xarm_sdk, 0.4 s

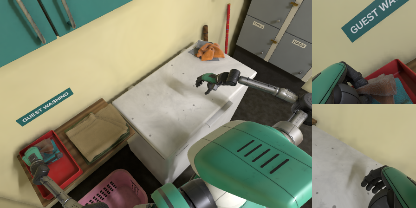R 495 -303 1002, 11 14 -98, 99 12 12, 49, tips 14 15 124, 21 79 125, 4 79 125, -13 80 122, -28 82 110. L 673 624 915, 50 7 -87, -84 -22 -50, 7, tips 15 -35 125, 23 -57 127, 4 -58 127, -12 -50 121, -27 -50 109. Base. Camera 5 263 1906, 50 -26 -83, -52 -85 -4
right.set_servo_cartesian([494.8, -302.5, 1001.5, 172.8, -7.4, 97.8])
right.set_gripper_position(435)
right.move_thumb(14.5, 14.9, 124.4)
right.move_index(21.0, 79.0, 125.3)
right.move_middle(4.0, 79.0, 125.5)
right.move_ring(-12.8, 79.6, 121.5)
right.move_little(-28.0, 81.8, 109.5)
left.set_servo_cartesian([672.7, 623.9, 914.9, -150.1, -3.0, -77.0])
left.set_gripper_position(62)
left.move_thumb(15.5, -35.2, 124.5)
left.move_index(22.7, -56.7, 126.6)
left.move_middle(3.8, -57.7, 126.5)
left.move_ring(-12.0, -50.5, 120.6)
left.move_little(-27.1, -49.7, 109.1)
base.move(0.0, 0.0, 0.0)

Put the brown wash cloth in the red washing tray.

right.set_servo_cartesian([494.7, -302.5, 1001.2, 172.8, -7.4, 97.8])
right.set_gripper_position(437)
right.move_thumb(14.6, 15.5, 124.4)
right.move_index(21.0, 79.2, 125.3)
right.move_middle(4.0, 78.8, 125.5)
right.move_ring(-12.7, 79.8, 121.5)
right.move_little(-28.0, 81.2, 109.5)
left.set_servo_cartesian([658.2, 621.5, 902.3, -151.3, -3.3, -78.4])
left.set_gripper_position(0)
left.move_thumb(21.0, -80.0, 99.3)
left.move_index(18.4, -28.7, 112.5)
left.move_middle(4.9, -42.0, 119.1)
left.move_ring(-11.4, -46.8, 118.8)
left.move_little(-27.0, -49.7, 109.1)
base.move(0.0, -0.2, 0.0)
